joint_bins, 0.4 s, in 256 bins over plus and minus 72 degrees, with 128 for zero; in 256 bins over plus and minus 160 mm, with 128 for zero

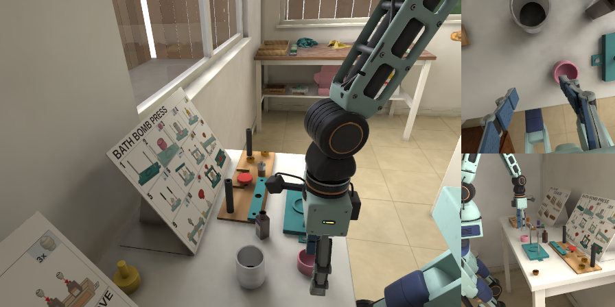R joints 8 16 19 138 -11 28 16, 337 57 80, 0 0 -100, 8 -100 0, 76. Torso joints 362. Base. Camera 387 431 533, 22 -83 -50, -97 -23 -5

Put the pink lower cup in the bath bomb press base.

139 131 124 128 127 125 114 141 128 128 128 128
